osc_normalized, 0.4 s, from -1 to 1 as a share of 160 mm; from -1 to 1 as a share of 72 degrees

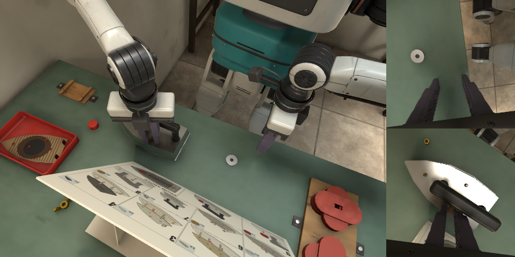R 466 -107 54, -3 -2 -100, -52 85 0, 15. L 310 148 53, 0 0 -100, -99 -13 0, 46. Base. Camera 666 118 580, -46 -24 -86, -52 85 4

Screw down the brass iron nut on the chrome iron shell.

[-0.003, 0.005, 0.000, -0.004, -0.001, 0.005, 0.88, 0.000, 0.000, 0.000, 0.000, 0.000, 0.000, 0.29, 0.000, 0.000, 0.000]
